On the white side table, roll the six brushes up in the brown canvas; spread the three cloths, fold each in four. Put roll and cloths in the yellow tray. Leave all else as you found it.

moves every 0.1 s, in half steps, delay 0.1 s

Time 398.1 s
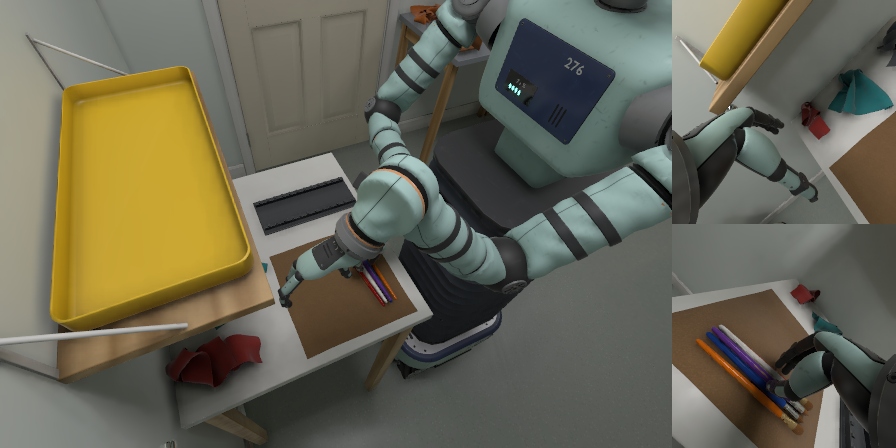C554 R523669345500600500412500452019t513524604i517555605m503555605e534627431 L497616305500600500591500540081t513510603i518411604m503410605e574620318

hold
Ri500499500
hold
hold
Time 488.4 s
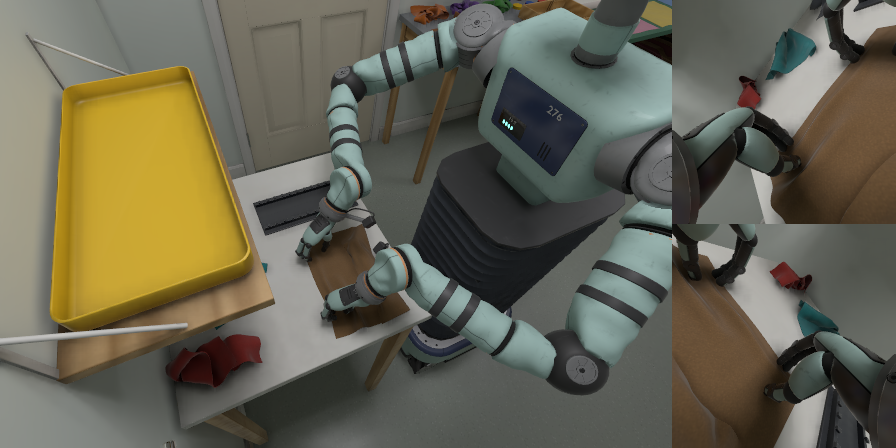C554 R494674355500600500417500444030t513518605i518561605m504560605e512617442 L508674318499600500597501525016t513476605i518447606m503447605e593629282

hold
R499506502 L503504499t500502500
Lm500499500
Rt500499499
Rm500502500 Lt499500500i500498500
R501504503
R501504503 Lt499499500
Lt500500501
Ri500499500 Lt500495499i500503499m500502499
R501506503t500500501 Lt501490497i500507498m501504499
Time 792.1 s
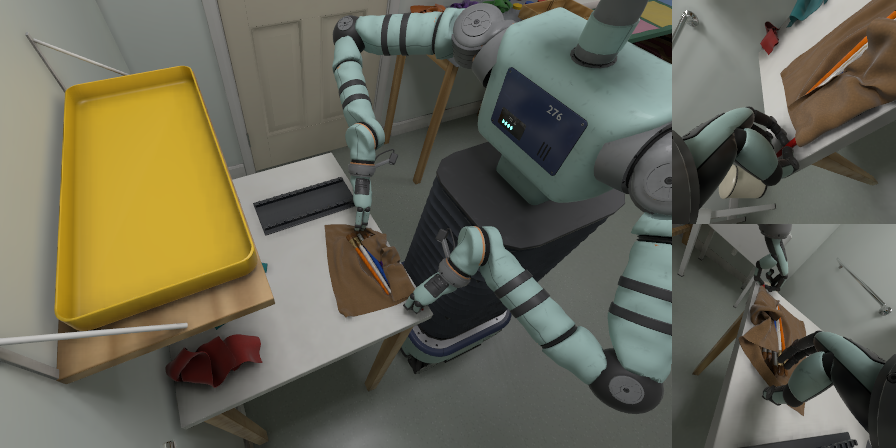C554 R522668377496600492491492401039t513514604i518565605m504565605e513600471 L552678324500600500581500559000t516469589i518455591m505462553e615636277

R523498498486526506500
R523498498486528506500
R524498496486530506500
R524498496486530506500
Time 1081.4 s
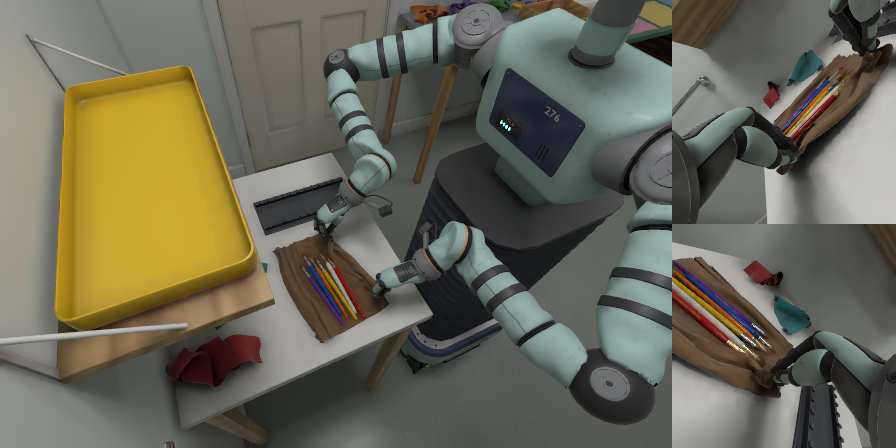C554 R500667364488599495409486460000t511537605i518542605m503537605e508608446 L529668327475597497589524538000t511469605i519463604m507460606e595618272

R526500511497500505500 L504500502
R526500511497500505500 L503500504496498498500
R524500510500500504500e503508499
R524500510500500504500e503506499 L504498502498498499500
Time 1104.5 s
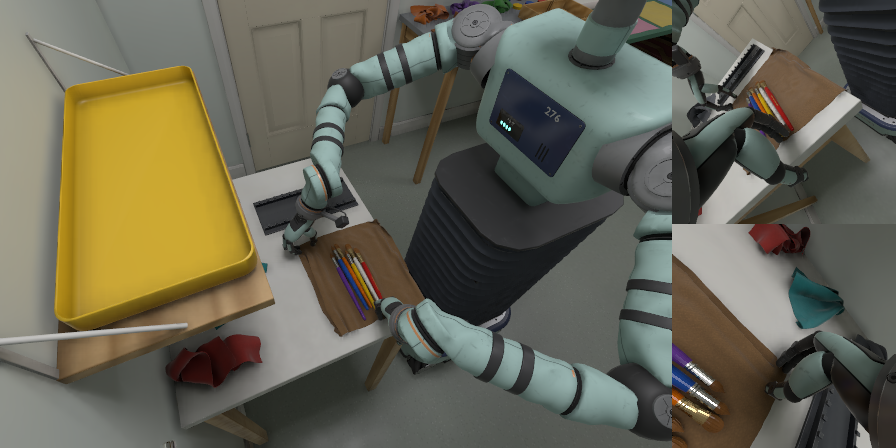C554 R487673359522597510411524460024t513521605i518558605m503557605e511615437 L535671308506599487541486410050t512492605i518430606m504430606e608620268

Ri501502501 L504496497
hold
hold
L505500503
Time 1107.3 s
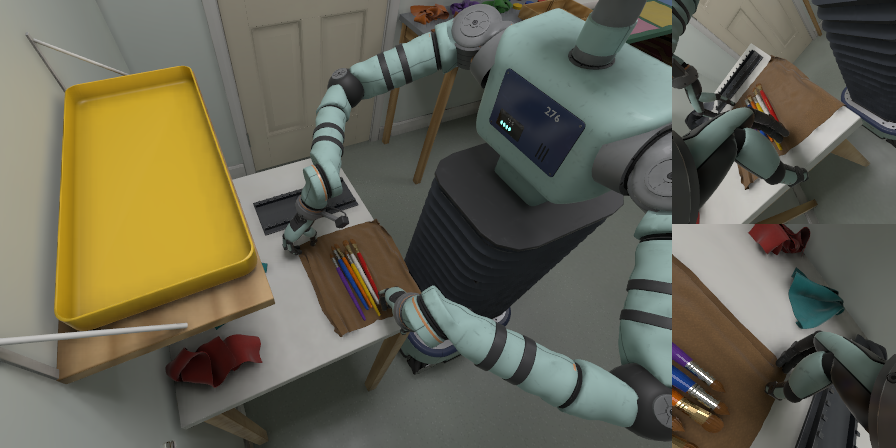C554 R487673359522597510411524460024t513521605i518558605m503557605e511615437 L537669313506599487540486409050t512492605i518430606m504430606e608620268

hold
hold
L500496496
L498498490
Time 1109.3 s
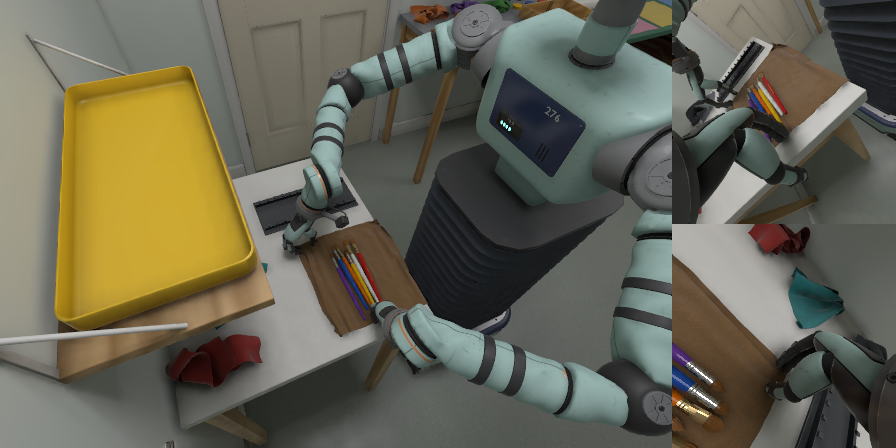C554 R487673359522597510411524460024t513521605i518558605m503557605e511615437 L532672308506599487540486409050t512492605i518430606m504430606e606622269

L493496519
L496496518
L496498516
L496498513
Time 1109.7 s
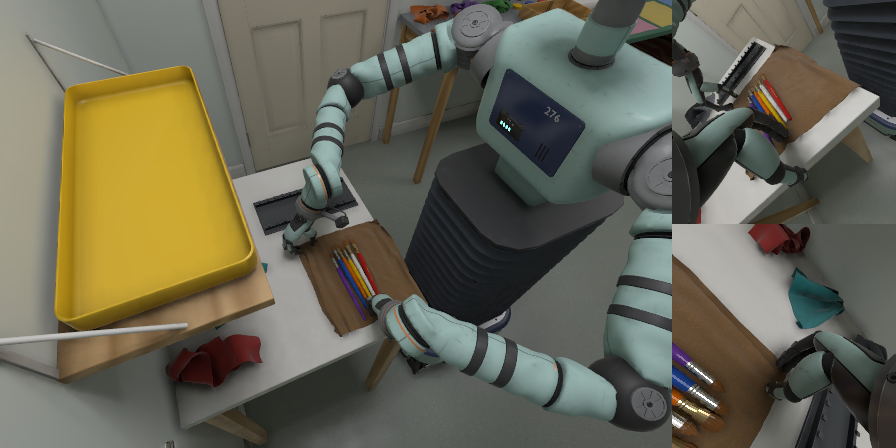C554 R487673359522597510411524460024t513521605i518558605m503557605e511615437 L530672311506599487540486409050t512492605i518430606m504430606e603622270

L496496512
hold
L500496500
L501496494
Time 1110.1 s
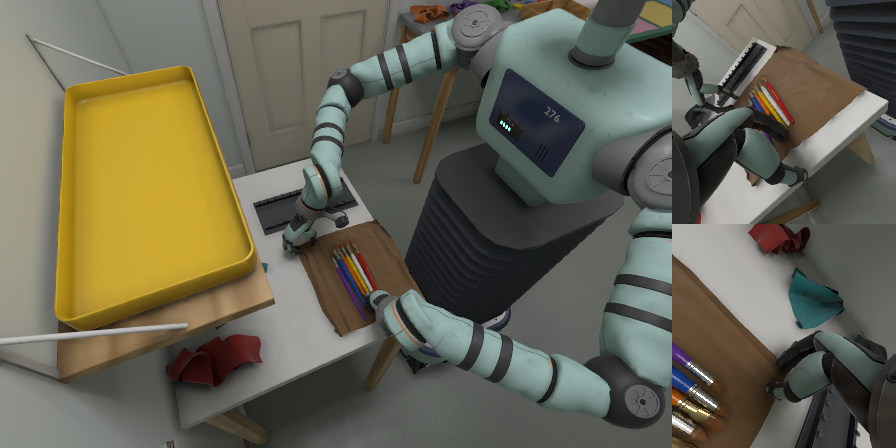C554 R487673359522597510411524460024t513521605i518558605m503557605e511615437 L530672313506599487540486409050t512492605i518430606m504430606e602623271

L501494485
L501492480
L500492478
L500492478
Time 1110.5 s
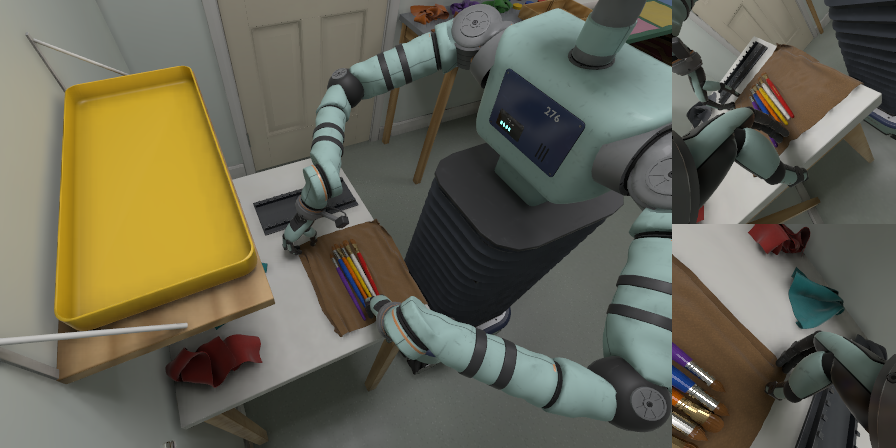C554 R487673359522597510411524460024t513521605i518558605m503557605e511615437 L530671309506599487540486409050t512492605i518430606m504430606e603622270

L498492481
L495494484500498500500
Ri501503501 L492498489
L490500493
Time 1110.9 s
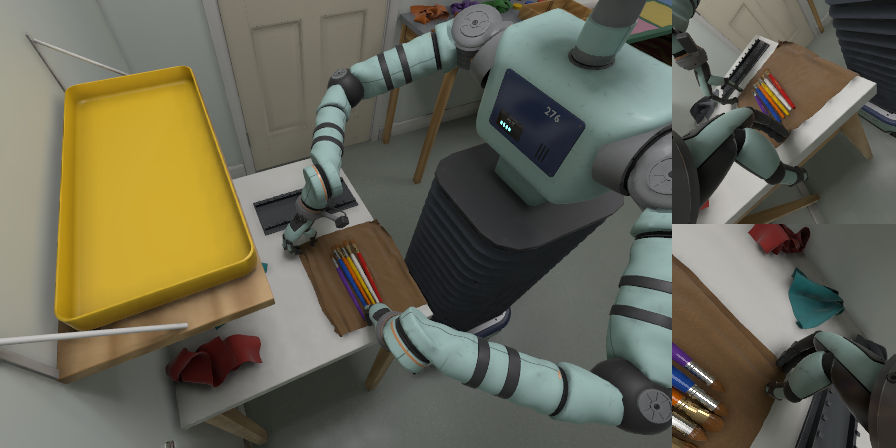C554 R487673359522597510411524460024t513521605i518558605m503557605e511615437 L528670305506599488541486410050t512492605i518430606m504430606e603621269

L487502494
L487504494
L491504496
L493502496
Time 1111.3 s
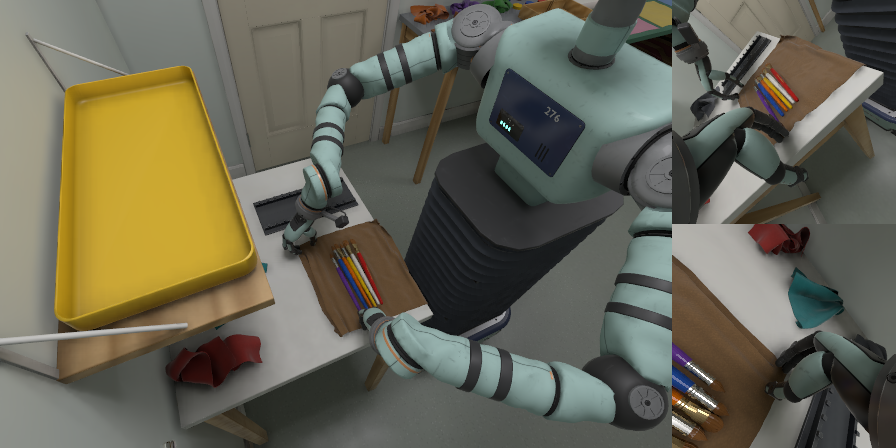C554 R487673359522597510411524460024t513521605i518558606m503557605e511615438 L526672303506599488541486410050t512492605i518430606m504430606e601621271

Ri500503501 L495498502
L497498505
Ri500503500 L498498508
L496496512
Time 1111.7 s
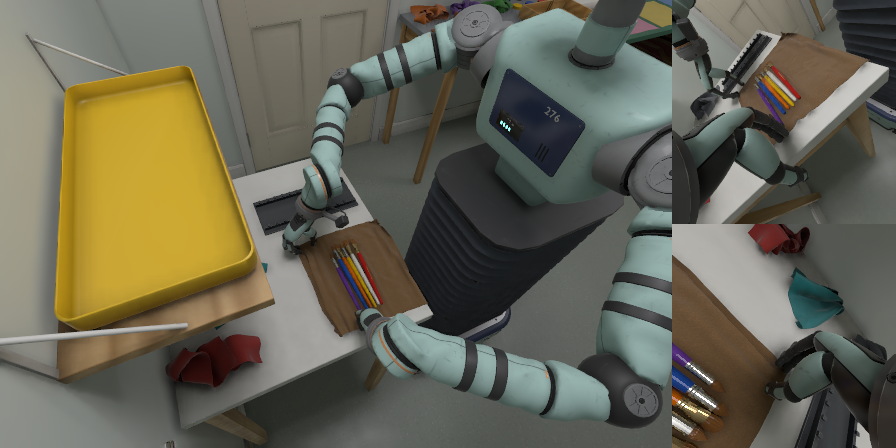C554 R487673359522597510411524460024t513521605i518557606m503557605e511615438 L525672304506599488541486410050t512492605i518430606m504430606e600621271

Ri500503500 L495496515
L496498518
L496498518
L495496515
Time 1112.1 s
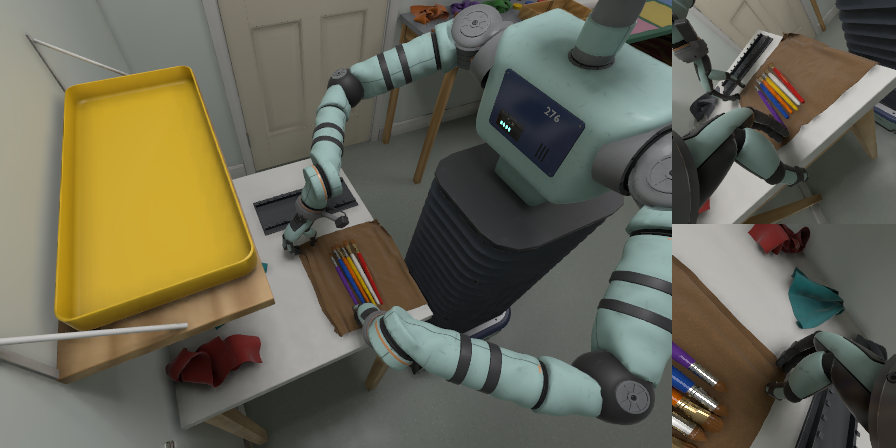C554 R487673359522597510411524460024t513521605i518558605m503557605e511615437 L523672307506599488541486410050t512492605i518430606m504430606e598621272

L496496513
L496498513
L496498512
L499496506
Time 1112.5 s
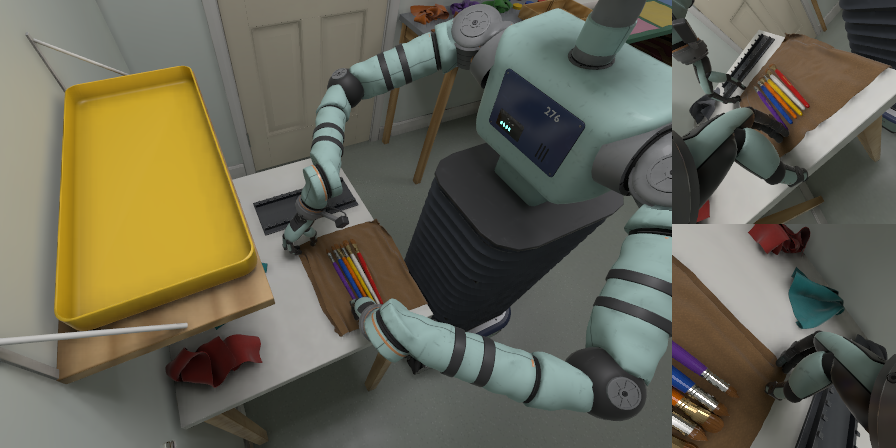C554 R487673359522597510411524460024t513521605i518558605m503557605e511615437 L522672310506599488541486410050t512492605i518430606m504430606e596622273

L504492500
L509490496
L511486492
Ri499503501 L513482491
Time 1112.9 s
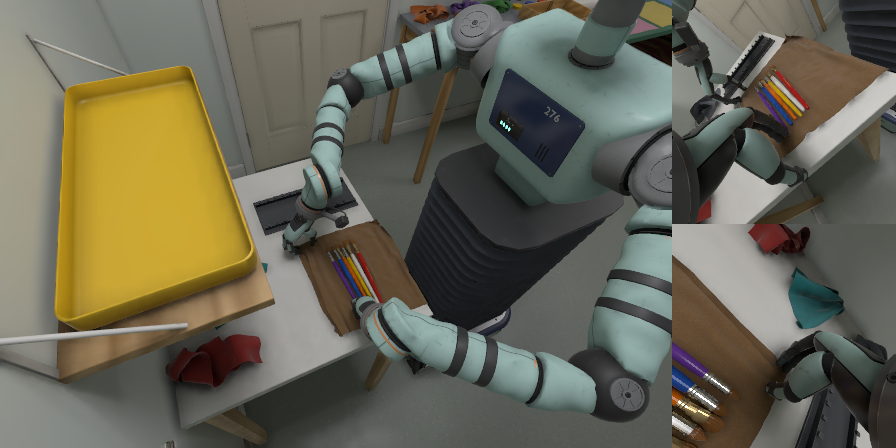C554 R487673359522597510411524460024t513521605i518558605m503557605e511615437 L523671309506599487541486410050t512492605i518430606m504430606e597621273

L513484491
L511486492
hold
hold
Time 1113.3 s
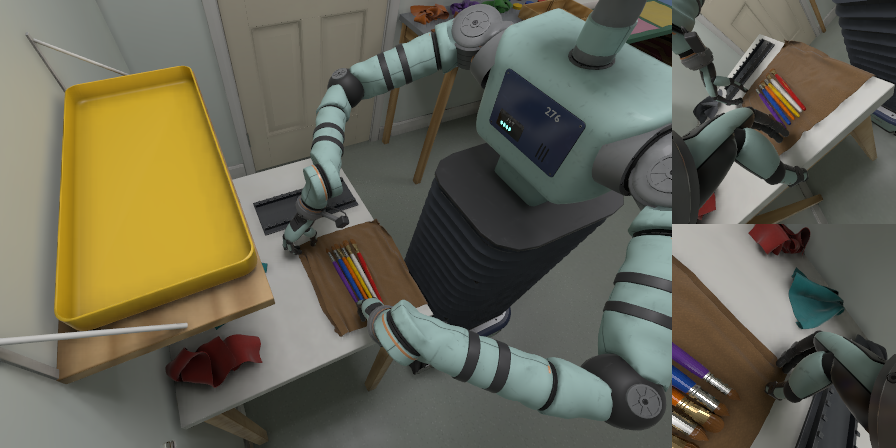C554 R487673359522597510411524460024t513521605i517558606m503557605e511615437 L525668307506599487541486410050t512492605i518430606m504430606e599620271

Ri501502501
L502496501
Rt500498499i501505500m500503500 Lt500502500i500497500m500498500
R503494504t500497500i500507500 L502492501502498501500t500503500m500497500
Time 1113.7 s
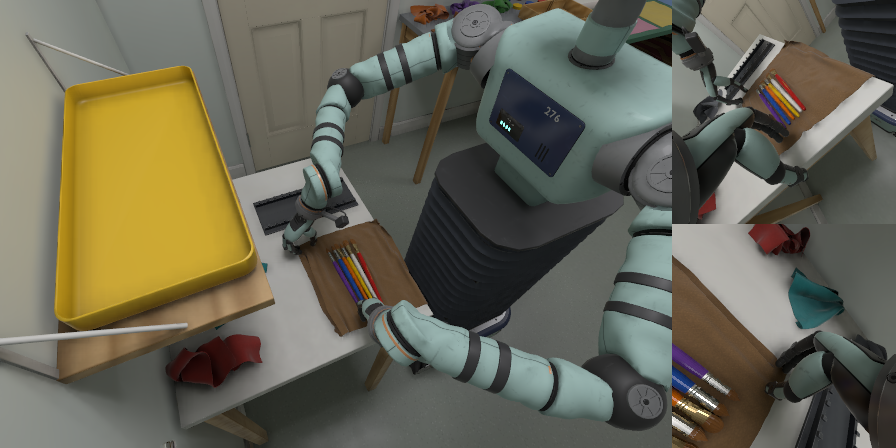C554 R487673359522597510411524460024t513521605i518557606m503557605e511615437 L525668307506599488541486410050t512492605i518430606m504429606e599620270

R504488504499500502500i500507500 L504488500
R507480504498500504500 L506486501504496502500
R509474504498500504500i500499500 L510484503505492503500
R509472504497500505500i500497500 L513482502507490504500
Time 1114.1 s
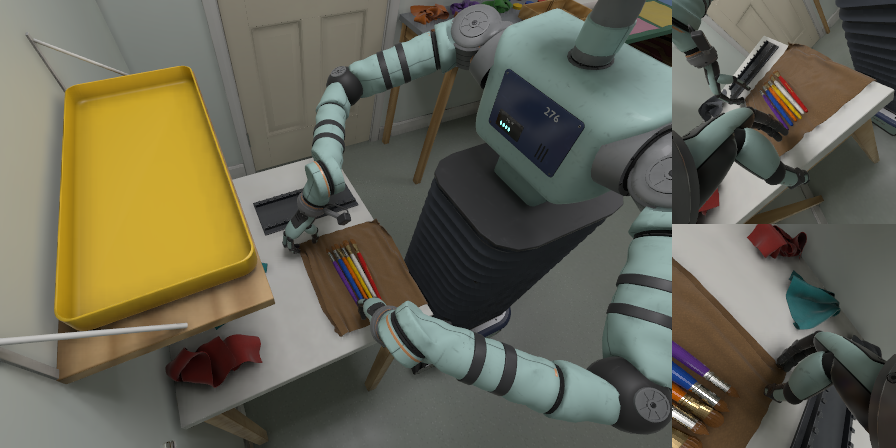C554 R488670359520597509411522460032t513518605i518564606m503560605e510615439 L526666307505599490544489411055t512495605i518427606m504427605e601619270

R509474504497500505500t500498500i500499500m500503501 L511482501507490504500t500503500i500497500m500497500
R512476508496500507500t500492500i500506500m500509501 L512484504506490505500t500507500i500492500m500493500
R515478510496498509500t500487500i500513500m500514501 L513486506508488506500
R519480512496496509500t500483500i500517500m500517500 L514484507510486507500
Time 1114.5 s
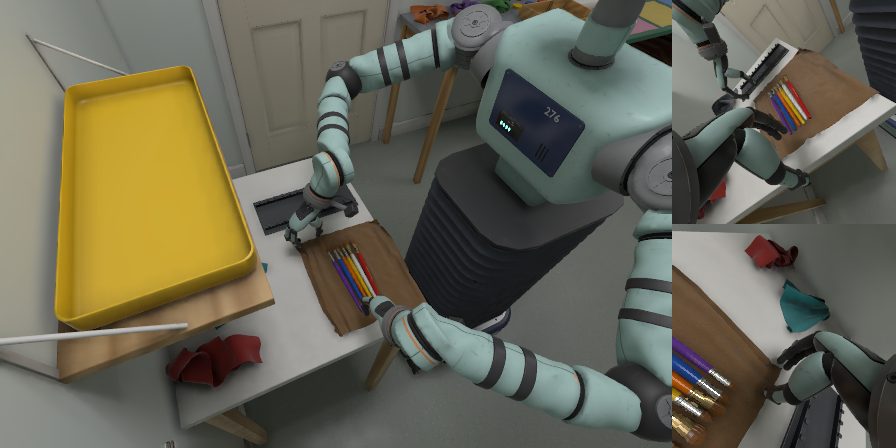C554 R490665360515599506410516459039t513514605i518565606m503566606e510613441 L528663307502600495551495414064t512499605i518422606m504422606e606619267

R522480513495494511500 L518486509510486507500
R529480514494492513500t500492499i500507499 L520484510510484507500
R531480518491490513500 L523484512512482508500
R534480521490488515500 L525486512513480511500
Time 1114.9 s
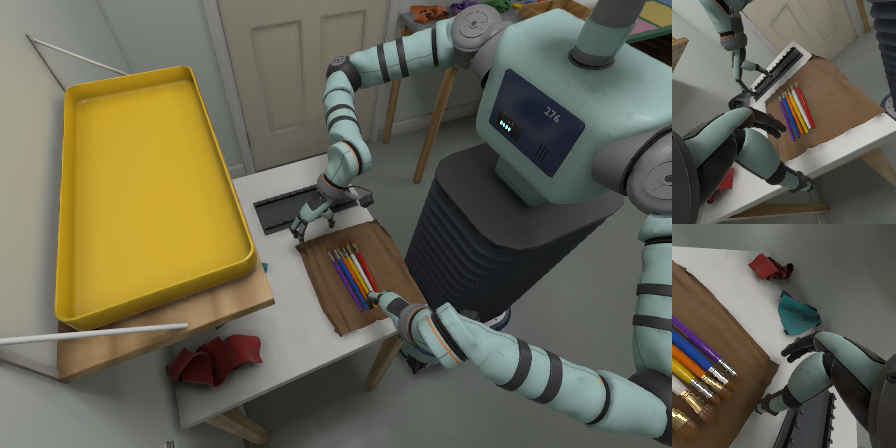C554 R495661363506600502411506454068t513499605i518580606m503580606e510613447 L532660309496600503561505421070t512502605i518419606m504420605e613620266

R536482522489488517500t500499500 L524486514512480513500
R538482523489488517500 L526486515512480513500
R538484523489488517500 L526488515512480513500
R540486522489488517500 L527490513512480513500
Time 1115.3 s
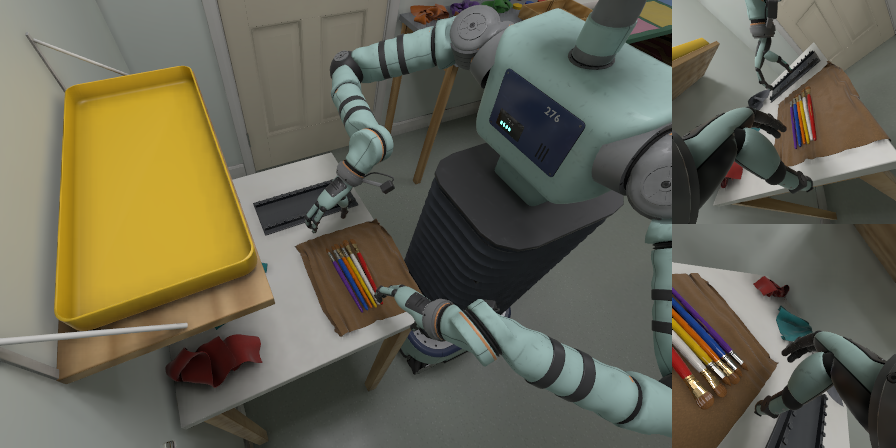C554 R502657367493600494416490446070t512498604i518580605m503580606e512614456 L537657312486598511572518433070t512502605i518419606m504420605e625622265

R539488524489486517500e513502536 L528490516512478513500e553524515
R538490523489486517500 L528492516510480512500
R538490523490488515500 L528492516510480512500
R536494522488490514500 L526494515510480512500
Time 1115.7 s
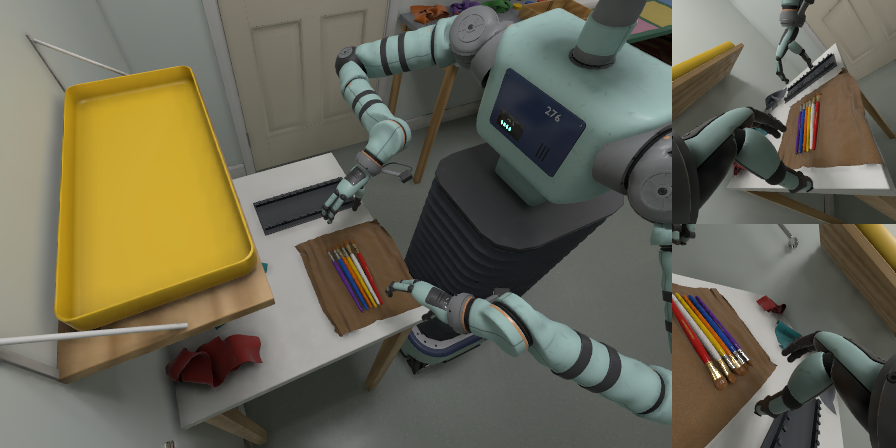C554 R510655372481597484424475440070t512498604i518580605m503580606e515615464 L542655316475595516579530447070t512502605i518419606m504420605e637626268

R534498521488490514500t500498500i500502500m500503500 L526496515509482513500t500503500i500498500m500497500
R535500520489490513500i500503500 L528500516507482513500
R537504521489490513500t500498500i500502500 L528506516507482513500
R538510523488488514500e525508535 L530510517505480516500
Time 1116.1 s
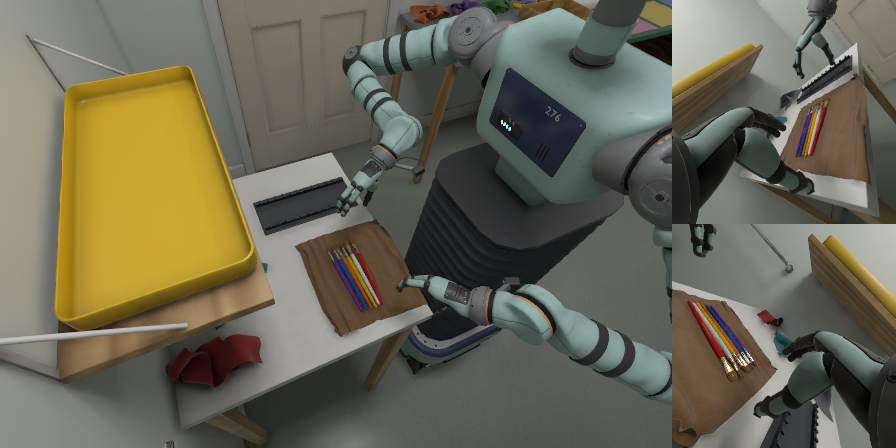C554 R517655376472593474433462437074t512496604i518583605m503583606e520618472 L548655319464591518583541461075t512504605i518417606m504418606e649632274

R539514524487488513500e526506538 L531512518504480518500
R539518524485488513500e532508538 L532516521505480516500
R539522524485488513500e535510538 L532518521505478516500
R538524523486490511500e533510532 L531522518504478515500
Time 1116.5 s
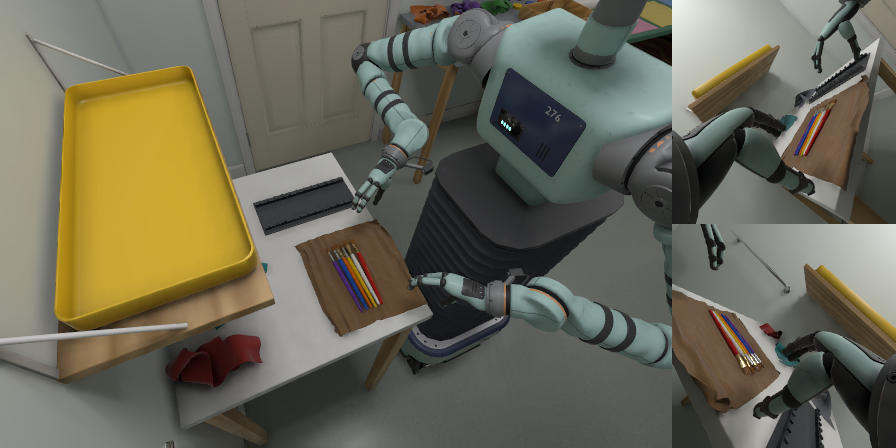C554 R526658381466586462443449436075t512496604i518583605m503583606e527620481 L554659323450585515582553476075t512505605i518417606m504417605e663642290

R534524521486490511500 L528524516502480514500
R530524517488490510500 L524522514502484514500
R524524514489492508500 L521522511501486512500
R518522509493494505500 L516522508501490507500
